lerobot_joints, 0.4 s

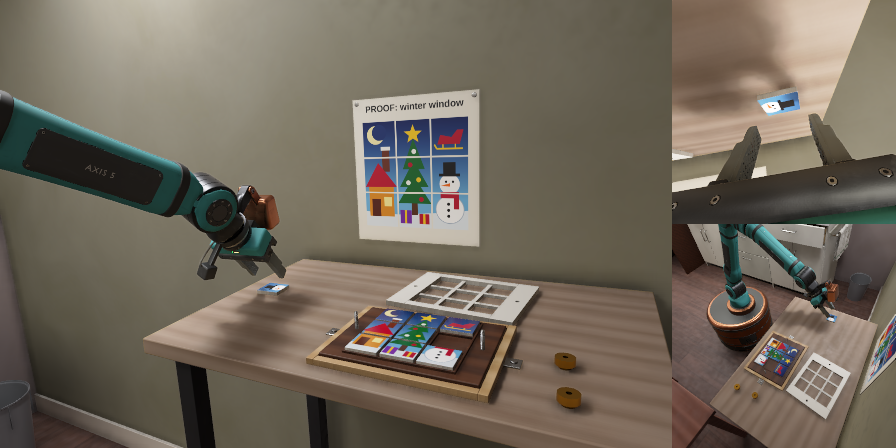R joints 15 13 102 20 24 -28, 888 -194 51, 68 -4 -73, 6 100 0, 57. Camera 93 -699 326, 90 39 -20, 39 -92 -6
{"j1.pos": 15.3, "j2.pos": 13.3, "j3.pos": 101.6, "j4.pos": 20.3, "j5.pos": 23.9, "j6.pos": -27.7, "grip.pos": 52}

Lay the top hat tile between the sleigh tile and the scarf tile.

{"j1.pos": 15.1, "j2.pos": 14.7, "j3.pos": 101.2, "j4.pos": 20.7, "j5.pos": 23.0, "j6.pos": -28.0, "grip.pos": 52}
